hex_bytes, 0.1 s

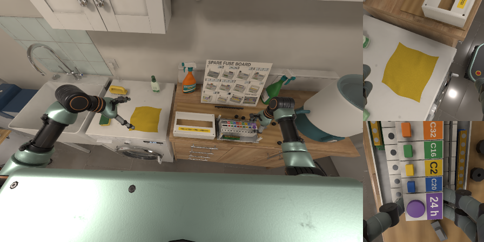R 450 676 338, 0 100 2, 8 -2 100, 38, tips 0 -28 145, 12 28 146, -12 28 146. L -259 503 326, 33 88 34, 29 25 -92, 126, tips 0 75 145, 12 -74 147, -12 -74 147. Base. Camera 760, 0 87 49, 100 0 0

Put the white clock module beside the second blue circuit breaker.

8017F6835800800800CFB8008008008008008008008008007F98037FB800800800000800800800800800800800800800800800800
